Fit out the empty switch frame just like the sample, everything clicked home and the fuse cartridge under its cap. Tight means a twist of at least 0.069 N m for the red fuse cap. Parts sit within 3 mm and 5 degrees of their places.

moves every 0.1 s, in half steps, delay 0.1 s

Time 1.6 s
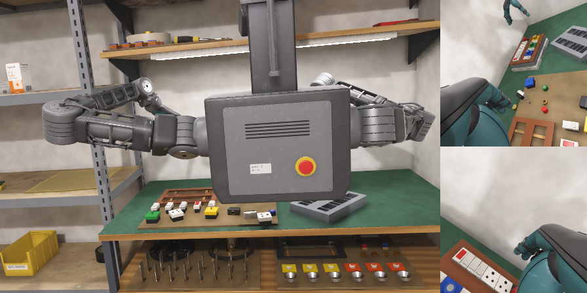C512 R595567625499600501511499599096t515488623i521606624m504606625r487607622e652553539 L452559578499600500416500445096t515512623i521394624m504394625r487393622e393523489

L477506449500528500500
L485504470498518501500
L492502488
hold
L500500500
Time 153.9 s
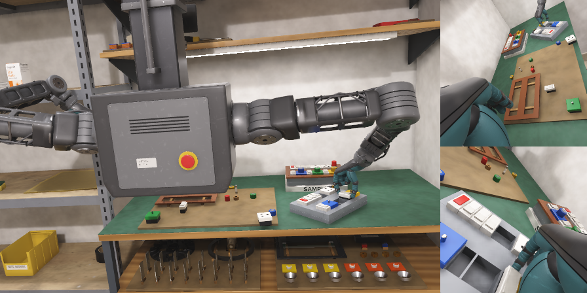C512 R606618569500600501437499577026t515517624i515571625m506545563r490543556e606529475 L379551577499600500408499461096t515512623i521394624m504394625r487393622e326515487

Rt501520496i502481495
R497508497t501519497i502482496
R497514497
R499514498t500512498i501489498
R499506498t500502500i500498500
R498498501t500498500i500502500
Rt500496500i500504500
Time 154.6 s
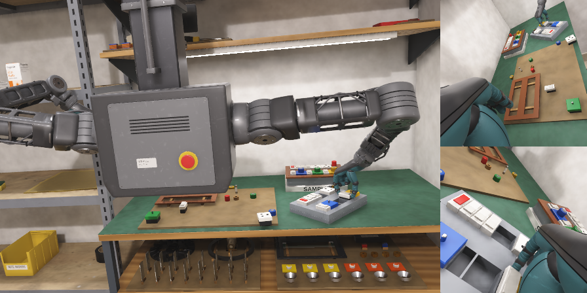C512 R606618569500600501437499577027t515516624i515572626m506545563r490543556e606529475 L379551577499600500408499461096t515512623i521394624m504394625r487393622e326515487

R500494500t500494500i500509500m500500502r500499502
R500484500t500495500m500499506r500499505
R500476500t500499500i500505500r500499505
R500478500m500500506r500499506
R500482500t500502500m500500506r500499505
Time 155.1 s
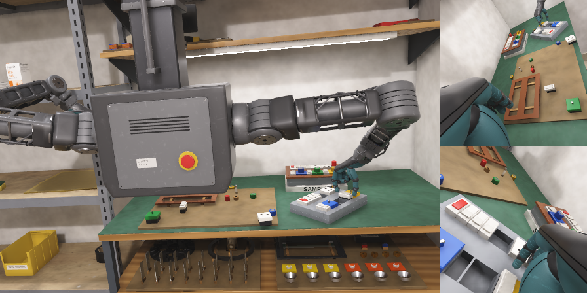C512 R606615569500600501436499577037t515511624i515581626m506544568r490542561e606528474 L379551577499600500408499461096t515512623i521394624m504394625r487393622e326516487

R500488500r500499504
R500492500t500510500i500491500m500500503r500499503
Rt500512500i500488500
R500498500t500511500i500488500m500500501r500500501
R500498500t500510500i501487500
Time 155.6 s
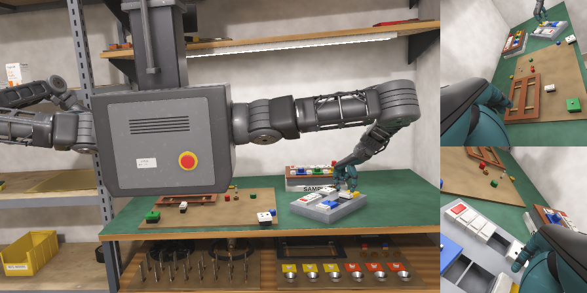C512 R606612569500600501436500577020t515522624i515571626m506544574r490540566e606527473 L379551577499600500408499461096t515512623i521394624m504394625r487393622e326515487

R502498499t500509500i500494500
Rt500508500i500494500
Rt500508498i501489497m500500499r500500499
R500504500t500501500i500498500m499500500r499500500
R500508500t500506498i501492498m500500499r500500499
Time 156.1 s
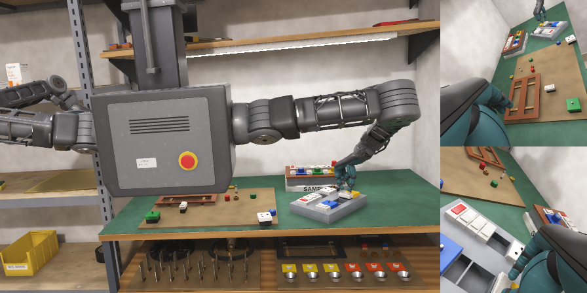C512 R606612569500600501436499577002t515533624i516558625m506544574r490540566e606527473 L379551577499600500408499461096t515512623i521394624m504394625r487393622e326515487

R499516498t499498501i499504501m500500501r500500501
R499522498t500499501
R498526494
R495538488t499497501i499506502
R493546485497500500500i499508502r500500499
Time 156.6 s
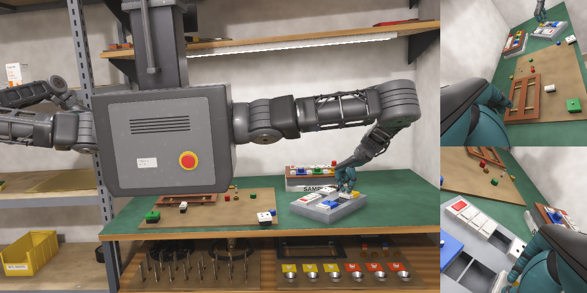C512 R607614569500600501437499577000t516534624i516556624m506544575r490540567e606528473 L379551577499600500408499461096t515512623i521394624m504394625r487393622e326515487

R493544485t498495502i499507502
R493546485i499508502
Rt497494502i498508502
R491546487t497492502i498509502
Rt497491502
R491540489t497486502i498513502
R494528492t497485502i498515502
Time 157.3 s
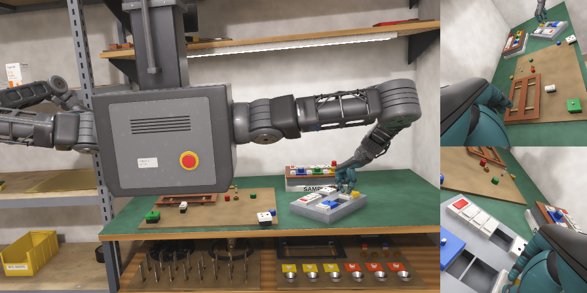C512 R607615568500600501437499578000t516536623i516558624m506544575r490540566e606528473 L379551577499600500408500461096t515512623i521394624m504394625r487393622e326515487

R495514497t497483502i498516502
R497504500t496482503i497517503
R498488501t497482503i497517503
R500466503t499494501i499503501
R491450502500496500500t502506499i501492499
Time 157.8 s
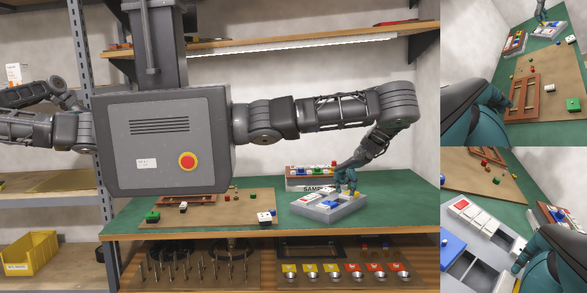C512 R606615568500600500437500577024t513520626i514574627m506544575r490540566e606528473 L379551577499600500408499461096t515512623i521394624m504394625r487393622e326516487

R463456503500484500500t502510499i501490499
R434468506500472500500t502498499i501503499
R420484508500464500500t501486499i501515499
R416496509501462502500
R414502507501462502500
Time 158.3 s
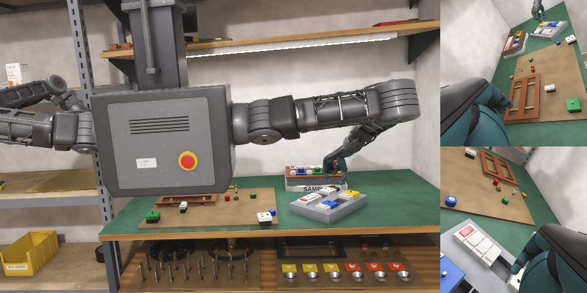C512 R595605569501600500424500565024t515520625i515574626m506544575r490540566e606527473 L379551577499600500408499461096t515512623i521394624m504394625r487393622e326516487

R413502506500462500500t500497500i500503500
R413502506498462501500
R413502509498462501500
R413502509500462500500
R414502507501462502500
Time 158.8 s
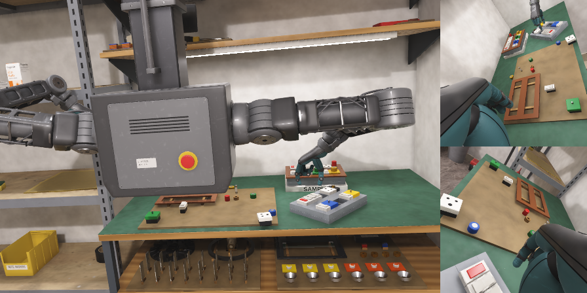C512 R570605572500600500405500531038t515511624i515583625m506544575r490540566e608534484 L379551577499600500408499461096t515512623i521394624m504394625r487393622e326515487

R414500507501462502500
R414500507500462500500
R414500507500462500500
R413502506498462501500
R413502506498462501500
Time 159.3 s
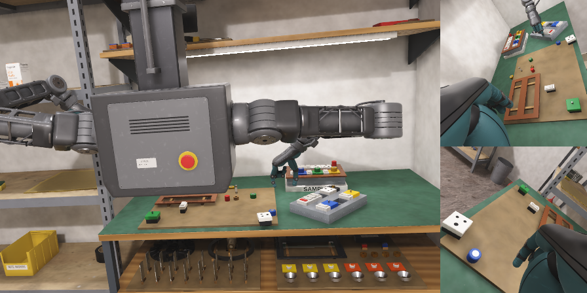C512 R549605574500600501400500500038t515511624i515583625m506544575r490540566e607542496 L379551577499600500408499461096t515512623i521394624m504394625r487393622e326515487

R413502509500462500500e480536575
R413502509501462502500
R414500507500462500500
R414500507500462500500
R414500507500464500500
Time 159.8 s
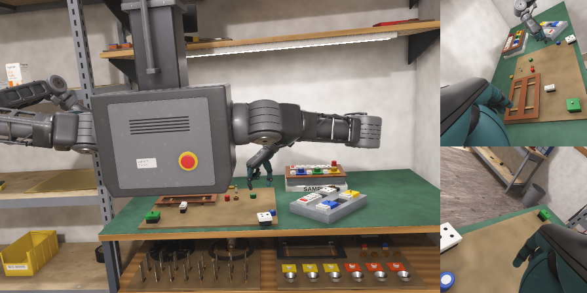C512 R524606576500600500407500463038t515511624i515583625m506544575r490540566e599555521 L379551577499600500408499461096t515512623i521394624m504394625r487393622e326516487

R414502507500464500500
R413502506500462500500e441520582
R414502507501462502500
R414500507501462502500
R414502507500462500500
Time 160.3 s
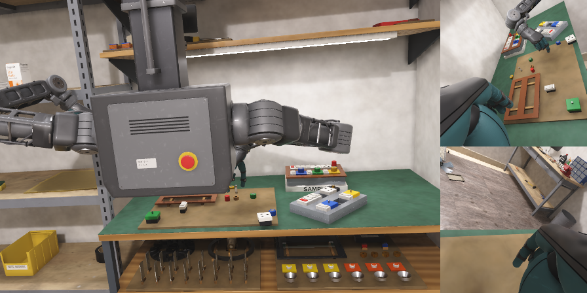C512 R501606578500600501425500433038t515511624i515583625m506544575r490540566e583561542 L379551577499600500408499461096t515512623i521394624m504394625r487393622e326516487

R413502506500462500500
R414500507500462500500e413502564
R414500507500462500500
R414500507500462500500
R413502506501462502500
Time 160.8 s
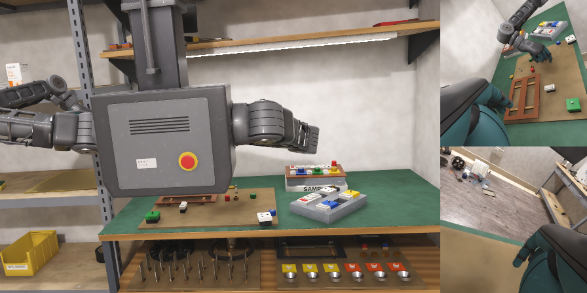C512 R481606580500600500450500413038t515511624i515583625m506544575r490540566e564562556 L379551577499600500408499461096t515512623i521394624m504394625r487393622e326516487

R414500507501462502500
R417502508500464500500
R421506506500466500500e399486523
R436516505501472502500
R463528503501484502500
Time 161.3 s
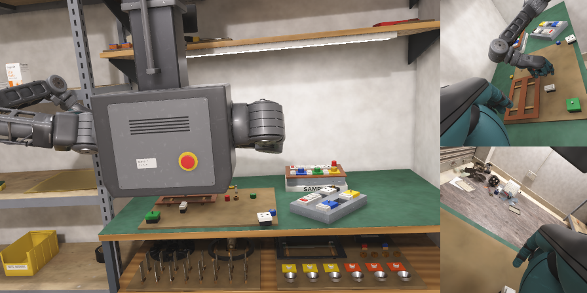C512 R458607582500600500482500402038t515511624i515583625m506544575r490540566e537561566 L379551577499600500408499461096t515512623i521394624m504394625r487393622e326516487

R489534499
R500522500
hold
hold
hold
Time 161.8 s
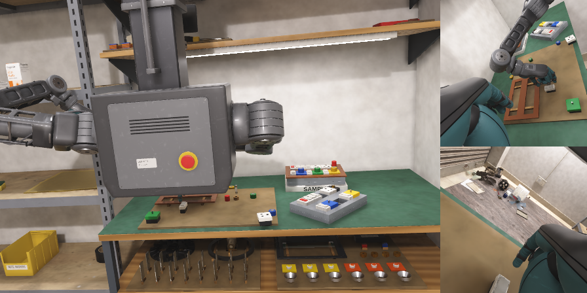C512 R453613583499600500489500401038t515511624i515583625m506544575r490540566e530562566 L379551577499600500408499461096t515512623i521394624m504394625r487393622e326516487

hold
R502518499
R502536499500498497500
R500542497
R499536498
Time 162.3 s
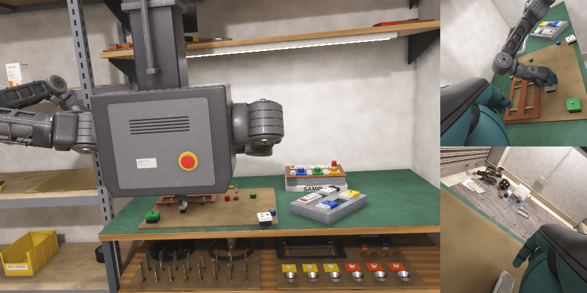C512 R453618582500600500490500401038t515511624i515583625m506544575r490540566e529565565 L379551577499600500408499461096t515512623i521394624m504394625r487393622e326516487

R502522499
R502508499
hold
Rt500507500i500494500
Rt500505500i500496500m500500499
Rt501519498i501482498m500500497r500500498
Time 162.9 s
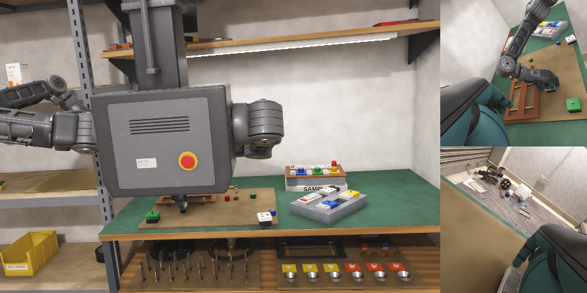C512 R454621582500600500490500401036t515512624i515582625m506544575r490540566e529566565 L379551577499600500408499461096t515512623i521394624m504394625r487393622e326516487

Rt500504500i500495500m500500499r500500501
Rt500498500i499500500m500500501r500500501
Rt501515497i501484497m500499500r500501500
Rt503533490i504467490m500500497r500500497
Rt505544483i507458482
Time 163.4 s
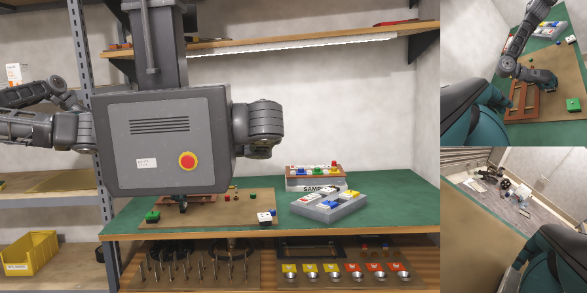C512 R454621582500600500490500401026t515518624i515575625m506544574r490540566e529566565 L379551577499600500408499461096t515512623i521394624m504394625r487393622e326516487

R501496502t504541485i506461484m500500497r500500497
R501478502t503539486i506462485m500500497r500500497
R504458499500502500500t502534489i505467488m500500497e516478507
R526452496500514500500t502527492i503472492m500500497r500500497
R552460493500524500500t502522495i503478495m500500497
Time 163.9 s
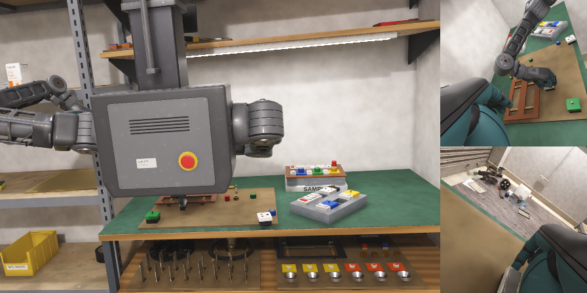C512 R454615582500600501488501401023t514520624i514573625m506544568r490540561e533563566 L379551577499600500408499461096t515512623i521394624m504394625r487393622e326516487

R572476489498532501500t502516497i503483497m500500497r500501497
R578488486498536501500t501512498i502487498m500500497r500501497
R578496486498538501500t501509499i502490499
R578496486499538498500i502491499m500501498r500501498
R579496485499538498500t501513498i502488498r500501499e597498454
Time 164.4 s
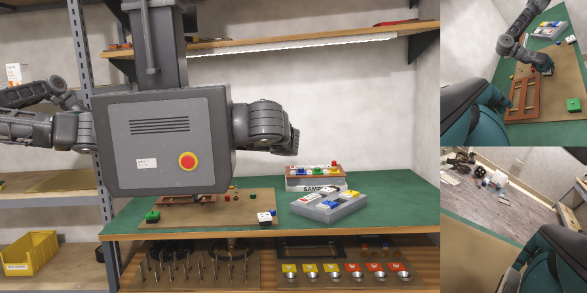C512 R471611579499600500461500408025t515519624i515574625m506544564r490541557e554564560 L379551577499600500408499461096t515512623i521394624m504394625r487393622e326516487

R579496485500538500500t502516497i502485497r500502499e596494447
R579496488498538501500t501517496i501483496e593490442
R579496488498538501500t502518496
R578496486500538500500t502519496i502482496
R578496486499538498500i503481496
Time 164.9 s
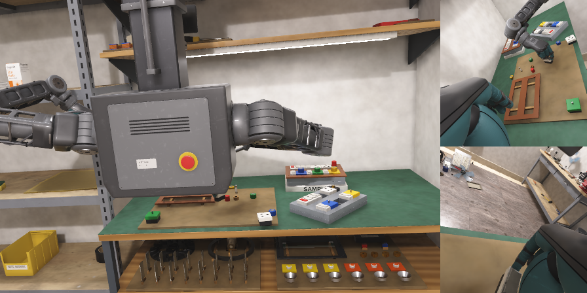C512 R492609575499600500432500427025t515519624i514574625m506545563r490544555e579563545 L379551577499600500408499461096t515512623i521394624m504394625r487393622e326516487

R578496486497538500500t501519496
R579494488498538501500
R581496487500538500500
R581496487500536500500
R578496486500536500500
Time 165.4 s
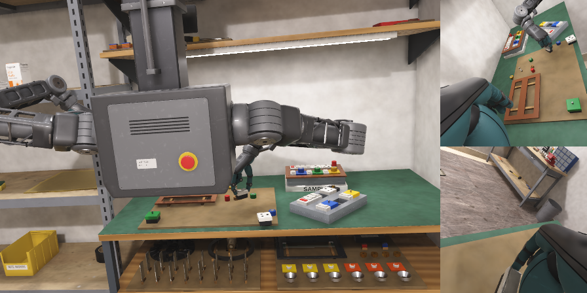C512 R515608571499600500409499458025t515519624i515574626m506545563r490544555e599556519 L379551577499600500408499461096t515512623i521394624m504394625r487393622e326516487

R578496486500538500500t502519496
R578496486499538498500
R578496486499538498500
R579496488500538500500
R581496487500538500500
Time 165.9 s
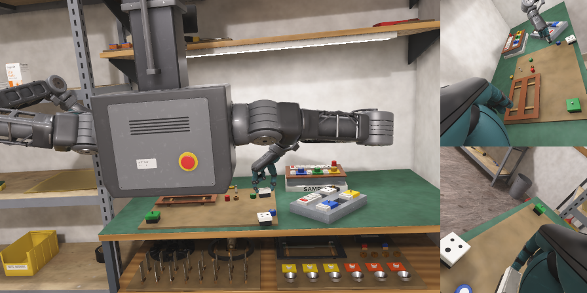C512 R534607568499600500401499488025t515519624i515574626m506545563r490544555e606547501 L379551577499600500408499461096t515512623i521394624m504394625r487393622e326516487

R581496487500538500500
R578496486500538500500
R578496486500538500500
R578496486500536500500
R579494488502536499500e491460440
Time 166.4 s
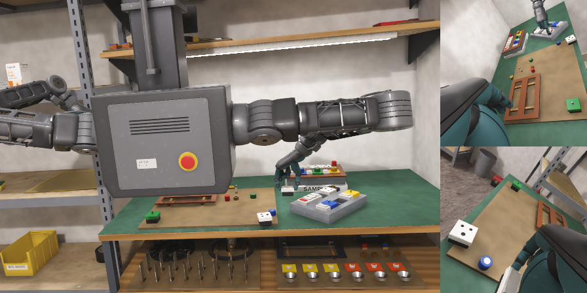C512 R557606564499600501403499526025t515519624i515574626m506545563r490544555e607530478 L379551577499600500408499461096t515512623i521394624m504394625r487393622e326516487

R579494488502538499500
R579496488500538500500
R579498485500538500500
R579496485500538500500
R578496486500538500500
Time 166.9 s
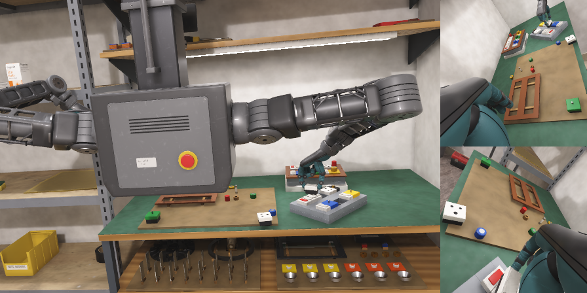C512 R578605560499600502418498557025t515519624i515574626m506545563r490544555e603521465 L379551577499600500408499461096t515512623i521394624m504394625r487393622e326515487

R575500489500536500500
R566506488502532499500
R543522492502520499500
R517532496500508500500
R503526500
